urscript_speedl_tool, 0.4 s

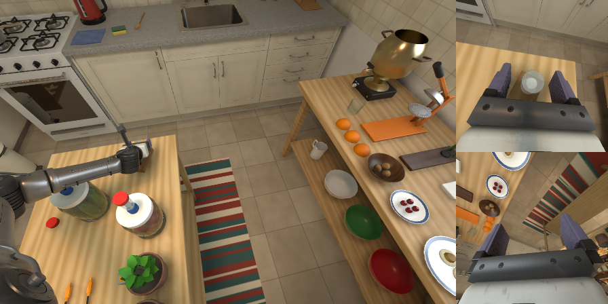R 623 348 50, -1 100 5, -54 4 -84, 94. L -386 698 509, -17 55 82, 98 0 20, 70. Base. Camera 777, 0 83 56, 100 0 0

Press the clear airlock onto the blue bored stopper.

speedl(in_tool([0.000, 0.000, 0.000, 0.00, 0.00, 0.00]), a=5) # right
rq_move(0) # right
speedl(in_tool([-0.011, -0.001, 0.015, 0.00, 0.00, 0.00]), a=5) # left
rq_move(66) # left
set_base([0.000, 0.000, 0.000])
